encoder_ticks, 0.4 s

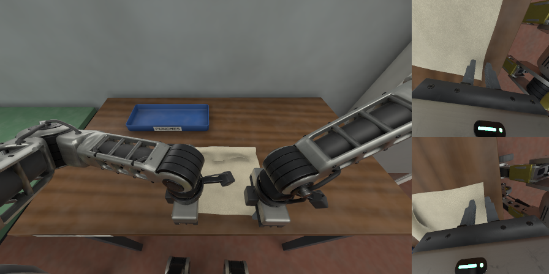R joints 104 30 -130 139 -108 60 17, 244 -121 884, -1 0 -100, -100 -4 1, 22. L joints 62 25 -89 132 63 -98 17, 240 49 885, 0 0 -100, -100 -3 0, 22. Torso joints 438. Base. Head 3 49. Camera 118 4 1309, 66 3 -75, 5 -100 0
3227,2394,572,3633,823,2729,2243,22,2753,2334,1031,3549,2770,930,2238,22,438,0,0,2048,2082,2601

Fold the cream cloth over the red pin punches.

3193,2398,570,3619,791,2734,2243,22,2740,2339,1014,3536,2745,948,2225,22,436,0,0,2048,2082,2602
